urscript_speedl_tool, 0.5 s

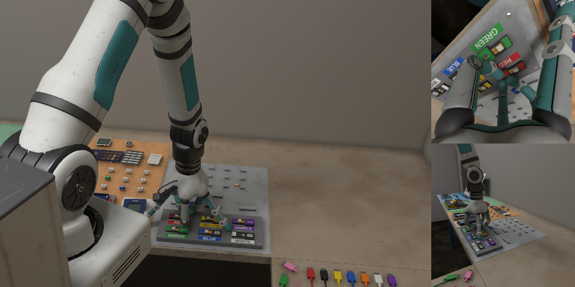R -35 805 940, 0 100 1, 6 -1 100, 8, tips 0 -12 131, 108 -35 134, 8 10 131, -7 9 131, -104 -34 137. Base. Camera 822, 2 53 85, 100 -4 0

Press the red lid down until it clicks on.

speedl(in_tool([0.001, 0.003, -0.056, 0.00, 0.00, 0.02]), a=5)
rq_move(217)
set_thumb([0.000, -0.014, 0.001])
set_index([0.009, -0.004, -0.007])
set_middle([0.008, 0.013, 0.001])
set_ring([-0.010, 0.014, 0.002])
set_little([-0.009, -0.003, -0.008])
set_base([0.000, 0.000, 0.000])
